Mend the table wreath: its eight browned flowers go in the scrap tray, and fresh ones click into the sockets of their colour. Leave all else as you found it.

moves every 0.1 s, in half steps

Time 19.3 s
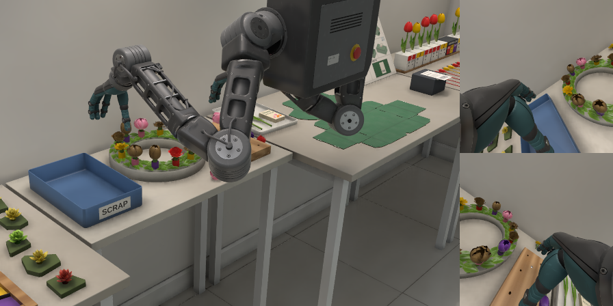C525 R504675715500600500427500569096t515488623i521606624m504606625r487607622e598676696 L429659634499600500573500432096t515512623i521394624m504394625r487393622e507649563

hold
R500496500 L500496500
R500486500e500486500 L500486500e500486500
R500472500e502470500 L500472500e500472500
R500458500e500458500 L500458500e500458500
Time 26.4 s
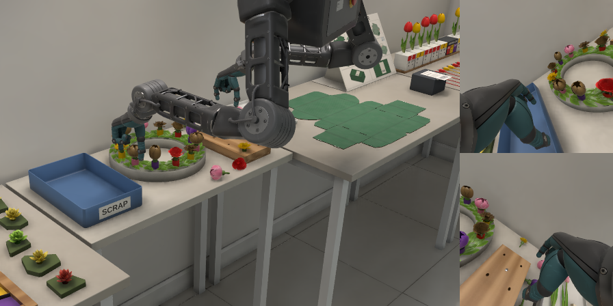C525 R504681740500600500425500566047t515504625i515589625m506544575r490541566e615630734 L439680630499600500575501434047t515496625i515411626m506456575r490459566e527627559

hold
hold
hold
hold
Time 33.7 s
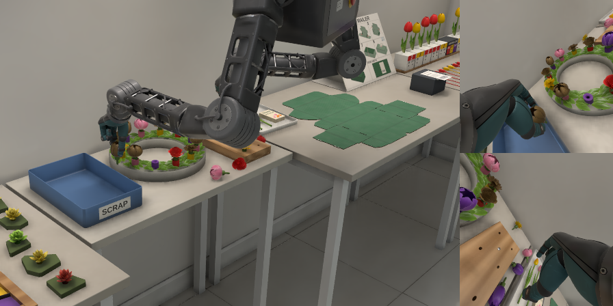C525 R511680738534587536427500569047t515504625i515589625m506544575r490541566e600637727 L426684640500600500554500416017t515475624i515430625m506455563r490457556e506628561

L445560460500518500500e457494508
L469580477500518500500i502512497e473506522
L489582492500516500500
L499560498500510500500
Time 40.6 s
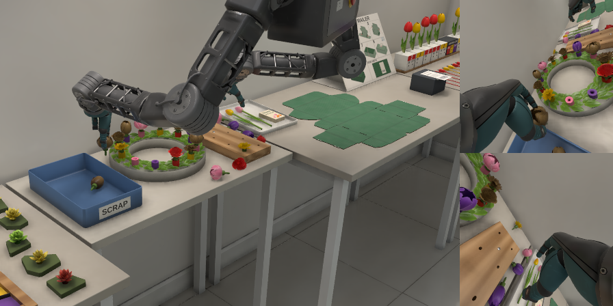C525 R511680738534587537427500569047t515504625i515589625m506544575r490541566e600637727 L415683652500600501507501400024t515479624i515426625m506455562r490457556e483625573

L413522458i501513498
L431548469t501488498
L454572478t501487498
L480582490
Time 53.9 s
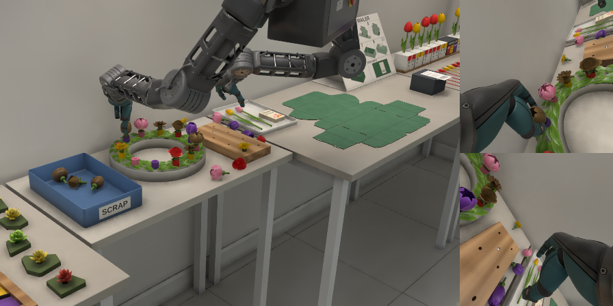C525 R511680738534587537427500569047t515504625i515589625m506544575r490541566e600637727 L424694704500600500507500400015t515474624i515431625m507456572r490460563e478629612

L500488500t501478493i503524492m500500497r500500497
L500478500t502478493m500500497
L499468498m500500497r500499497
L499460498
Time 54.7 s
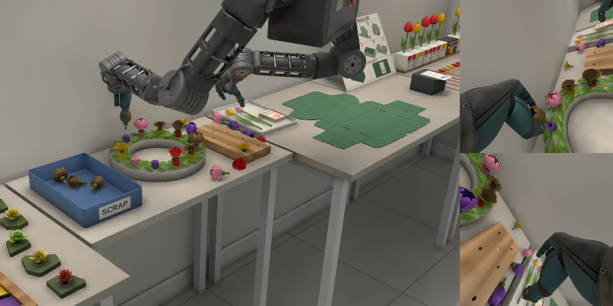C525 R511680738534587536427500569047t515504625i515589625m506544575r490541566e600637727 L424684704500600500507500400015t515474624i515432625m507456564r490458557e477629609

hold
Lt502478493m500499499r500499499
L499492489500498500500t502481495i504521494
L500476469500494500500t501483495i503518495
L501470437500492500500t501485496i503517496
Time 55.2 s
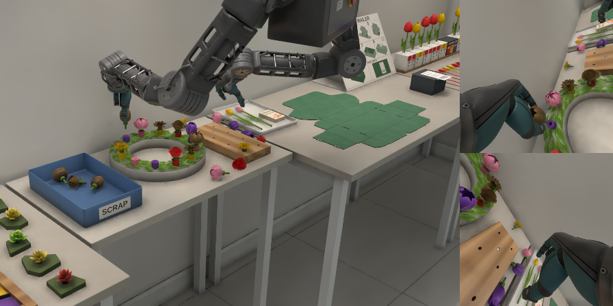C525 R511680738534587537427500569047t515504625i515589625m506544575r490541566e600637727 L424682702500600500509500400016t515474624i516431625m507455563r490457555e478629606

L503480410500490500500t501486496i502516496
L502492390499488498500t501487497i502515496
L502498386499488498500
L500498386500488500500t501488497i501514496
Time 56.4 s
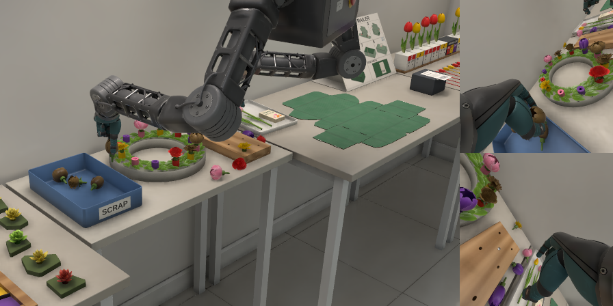C525 R511680738534587536427500569047t515504625i515589625m506544575r490541566e600637727 L425681636500600500533500405017t515475624i515431625m507455563r490457555e498620554

L502574432500488500500
L502592463500490500500
L502592486500492500500
L499566498500494500500
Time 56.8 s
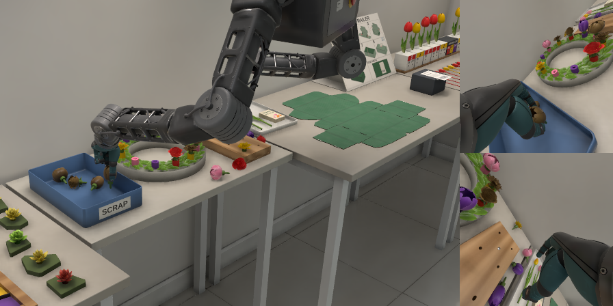C525 R511680738534587536427500569047t515504625i515589625m506544575r490541566e600637727 L425697626500600500539500408017t515475624i515431625m507455563r490457555e502622554

L501534502
L501508502498498501500
L500500500
hold
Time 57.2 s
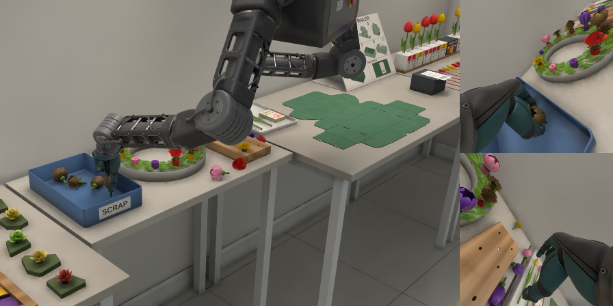C525 R511680738534587537427500569047t515504625i515589625m506544575r490541566e600637727 L426702626500600500541500409017t515475624i515431625m507455563r490457555e503623556

Lt501491498i502509498
L500498500t500497499i500503499
Lt500501500i500499500
L500498500t500503500i500497500
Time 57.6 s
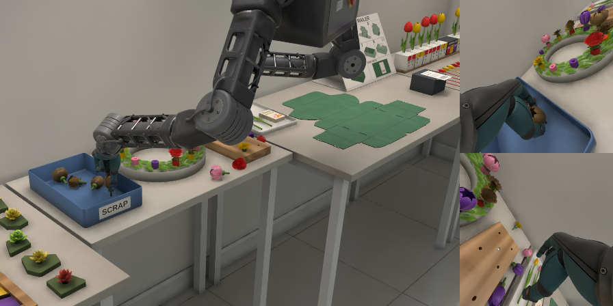C525 R511680738534587537427500569047t515504625i515589625m506544575r490541566e600637727 L425702626500600500541500409018t515476624i515430625m507455563r490457555e503623556

Lt500505500i500495500
Lt500517500i500483500m500501505r500502505
Lt500517500i500484500m500501506r500501505
Lt500512500m500500506r500501505
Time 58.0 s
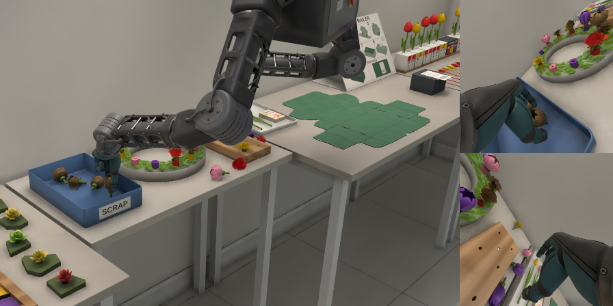C525 R511680738534587537427500569047t515504625i515589625m506544575r490541566e600637727 L425701626500600500541500409039t514490624i515416626m507456567r490458559e503623556

Lm500500506r500501506
Lm499500505
Lm499500504r500501504
Lm500500502
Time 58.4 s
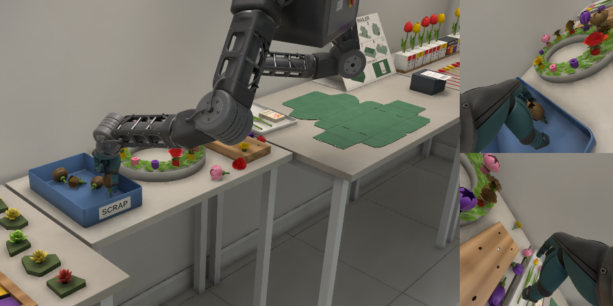C525 R511680738534587537427500569047t515504625i515589625m506544575r490541566e600637727 L425701626500600500541500409045t515494624i515412625m506456573r490460565e503623556

hold
L500496500
L500488500
L499460498
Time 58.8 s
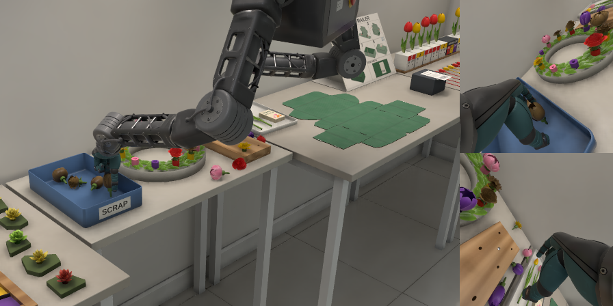C525 R511680738534587537427500569047t515504625i515589625m506544575r490541566e600637727 L426700626500600500541500409045t515494624i515412625m506456574r490460566e503623556

L504436503500498500500
L521428521500496500500
L546440544500494500500
L570462566502494499500
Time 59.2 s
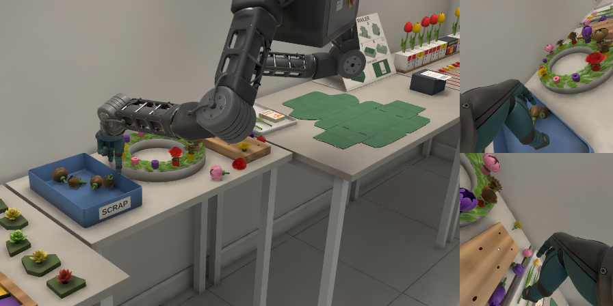C525 R510680738534587536427500569047t515504625i515589625m506544575r490541566e600637727 L430688630500600500543500410045t515494624i515412625m506456574r490460566e505620551

L580482577502494499500e549530523
L584494581500494500500
L585498583500492500500
L584498581500492500500
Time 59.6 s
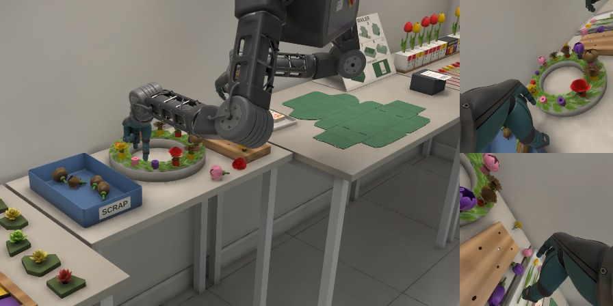C525 R511680738534587537427500569047t515504625i515589625m506544575r490541566e600637727 L446685646499600500548500412045t515494624i515412625m506456574r490460566e515627557

L586500580500494500500
L586500580500494500500
L586500580500494500500
L583502579500492500500
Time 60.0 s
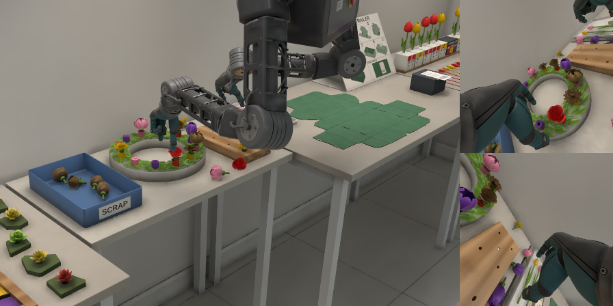C525 R511680738534587537427500569047t515504625i515589625m506544575r490541566e600637727 L463686662500600500552500415045t515494624i515412625m506456574r490460566e527633568

L580504577500494500500
L567516565500494500500
L552526548500496500500
L528522526
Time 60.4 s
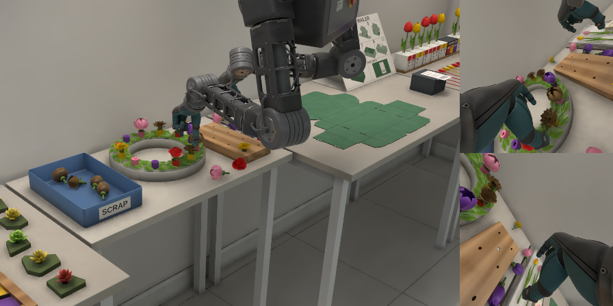C525 R511680738534587537427500569047t515504625i515589625m506544575r490541566e600637727 L477688675500600500556500417045t515494624i515412625m506456574r490460566e538636579

hold
hold
hold
L500500500
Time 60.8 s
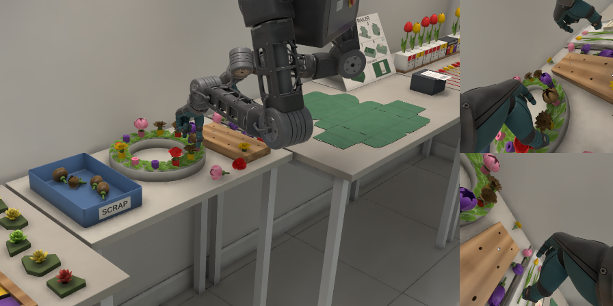C525 R511680738534587537427500569047t515504625i515589625m506544575r490541566e600637727 L478690676500600500556500417045t515494624i515412625m506456574r490460566e539636580

L500510500t500497500i500503500
L498528496t501492500i501507500m500500499r500500499
L498540496t500497500i500503500m499500500r500500501
L498538496t500492500i500507500m500500499r500500499
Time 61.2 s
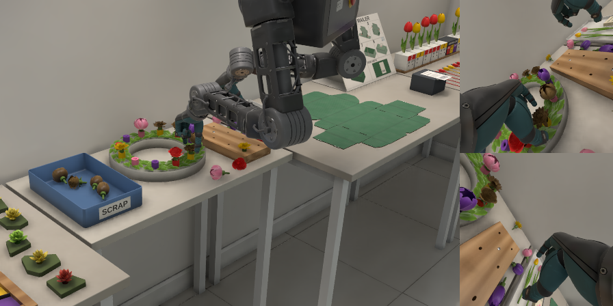C525 R511680738534587537427500569047t515504625i515589625m506544575r490541566e600637727 L478695676500600500556500417038t515489624i515417625m506456574r490460566e539636580

L500526500t500502500i500499500m500500501r500500501
Lt500502500i500498500
L500502500500498500500
hold
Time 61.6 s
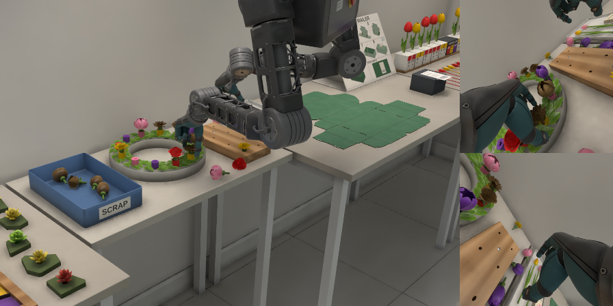C525 R511680738534587537427500569047t515504625i515589625m506544575r490541566e600637727 L478698676500600500556500417039t515490624i515416625m506456574r490460566e539636580

hold
Lt500494500i500506500
Lt500487500i500512500
Li500512500
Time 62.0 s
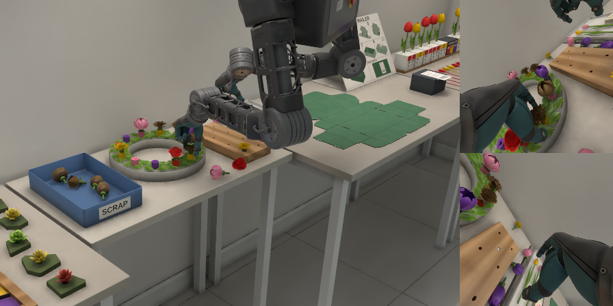C525 R511680738534587537427500569047t515504625i515589625m506544575r490541566e600637727 L478698676500600500556500417028t515482624i515423626m506456574r490460566e539636580

Lt501500500i500501500
Lt501500500i500503499m500500499r500500499
Lt501495499i501508498m500500497r500500497
Lt500492499i501510499
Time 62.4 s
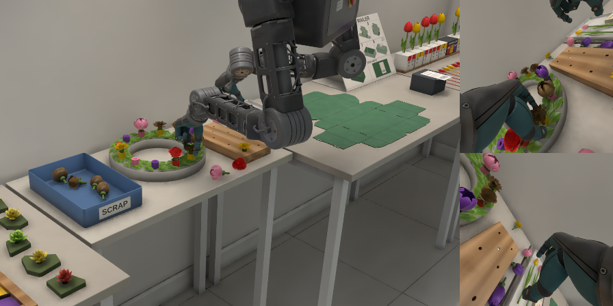C525 R511680738534587537427500569047t515504625i515589625m506544575r490541566e600637727 L478698676500600500556500417025t516480624i515425625m506456572r490460564e539636580

L500496500t500491499i501512499m500500497r500500497
L500492500t500491499m500500497r500500497
L500488500i501512498m500500497r500500497
L500482500m500500497r500500497
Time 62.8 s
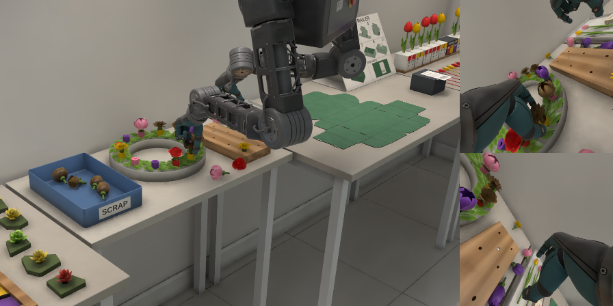C525 R511680738534587537427500569047t515504625i515589625m506544575r490541566e600637727 L478696676500600500556500417017t515476624i516431625m506456569r490460561e539636580

L499474498t501490498i501511498m500500497r500500497e506498499
L499472498t501491498m500500497e506498499
L500464500m500500497r500499498e504498500
L500462500m500500497r500499498e502500499
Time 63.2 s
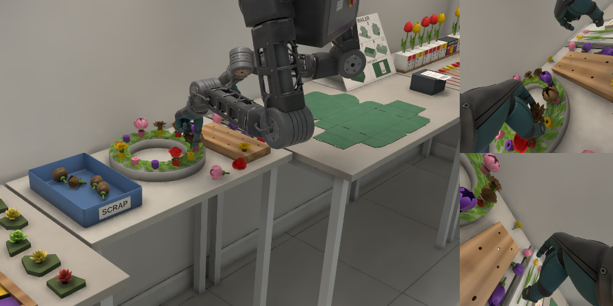C525 R511680738534587537427500569047t515504625i515589625m506544575r490541566e600637727 L478690676500600500556500417016t516475623i516432625m506456565r490459558e540636580

L500472500m500499498e502500499
hold
Lm500499499r500499499
hold
hold
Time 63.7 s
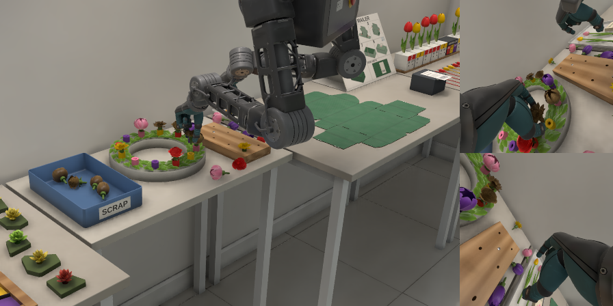C525 R511680738534587537427500569047t515504625i515589625m506544575r490541566e600637727 L478688676500600500556500417016t516475623i516432625m506455563r490458556e540636580

L483478493t501495499i500506499r500499500
L464460482t501496500i500504500
L432462466t500497500m500500501
L410480453t500497500i500503500r500500501
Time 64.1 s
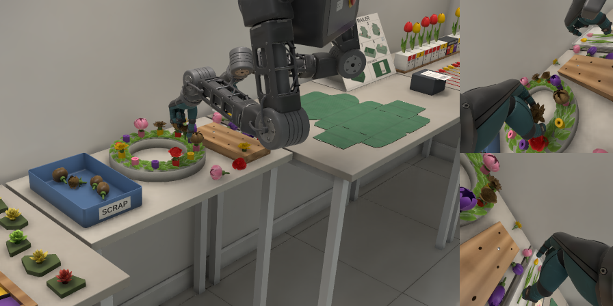C525 R511680738534587537427500569047t515504625i515589625m506544575r490541566e600637727 L471682672500600500556500417018t516476624i515431625m506455563r490457556e535636578

L396492446m500501502r500501502
L395496445t500497499i500503499m500501502
L396500446m500501502r500501502
L396500446t500497500i500502500m500500502
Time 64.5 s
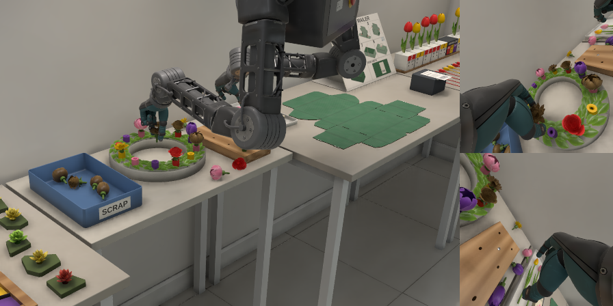C525 R511680738534587537427500569047t515504625i515589625m506544575r490541566e600637727 L451681662500600500556500417018t516476624i515431625m506456565r490458558e521635572

L396502446e437490484
L396502446r500500501e439488490
L396506446t500496499i501505499m500500501e438486492
L396512446t500497499i501505499r500500501e437484495
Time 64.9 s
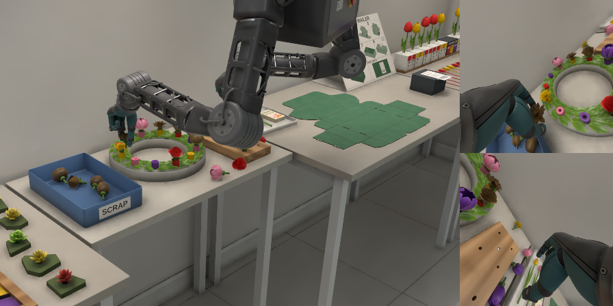C525 R511680738534587537427500569047t515504625i515589625m506544575r490541566e600637727 L430681651500600500556500417018t516476624i515430625m506456567r490458559e508633569

L401528448t500498500i501503500m500500502r500500501e443488501
L414546455t500496500i500503500e450492511
L438574468e466500521
L464594482t500496499i500504499e479506530
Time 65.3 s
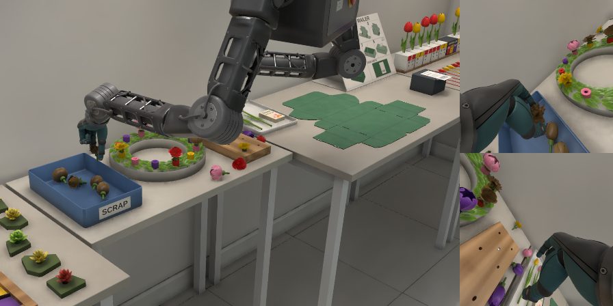C525 R510680738534587537427500569047t515504625i515589625m506544575r490541566e600637727 L412690642500600500556500417018t516476624i515430626m506456568r490458560e498631571

L488600493t499498499i500503499e492512533
L499586498m500500501r500501501
L500552500t500497500r500501502
L503522501t501502501i500498501m500500502r500501505
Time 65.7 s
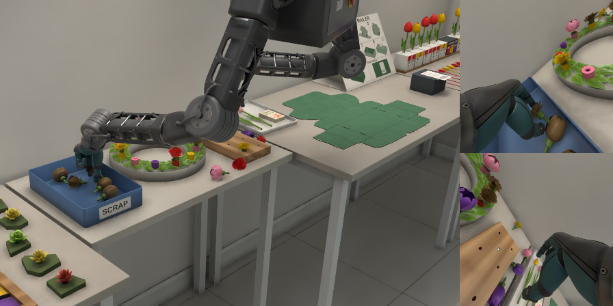C525 R510680738534587537427500569047t515504625i515589625m506544575r490541566e600637727 L410706641500600500556500417015t515474623i515433625m506456569r490459561e496633577

Lm500500502r500501505
Lm500500502
Lt500501500m500500502r500500501
Lm500500502
